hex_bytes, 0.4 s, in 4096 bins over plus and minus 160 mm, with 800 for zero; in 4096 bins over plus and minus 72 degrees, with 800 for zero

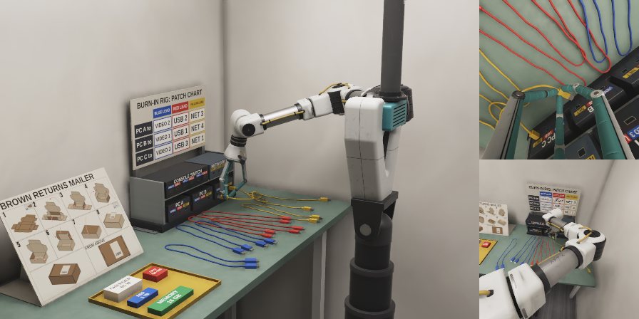R -48 708 2237, -19 98 7, -96 -20 18, 8, tips 0 -9 199, 15 3 202, -6 5 200. Base. Camera 781, 0 25 97, 100 0 0

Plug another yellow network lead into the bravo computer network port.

7C38DE8A17FF803809F72800800800800800800800800800800800800
